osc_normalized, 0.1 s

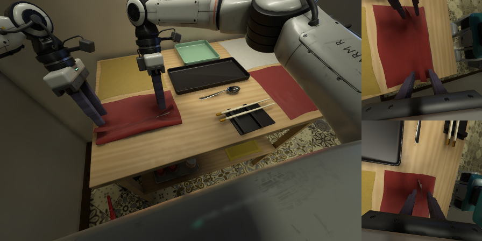R 486 -55 55, -35 0 -94, -94 0 35, 35. L 481 147 61, -28 -13 -95, -96 2 28, 45. Base. Head -17 54. Camera 140 -21 423, 56 -17 -81, -30 -96 0

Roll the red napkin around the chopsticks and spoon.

[0.000, -0.022, 0.013, 0.042, -0.026, -0.002, 0.36, -0.013, 0.033, 0.007, -0.053, -0.050, 0.013, 0.22, 0.000, 0.000, 0.000, 0.000, 0.000]
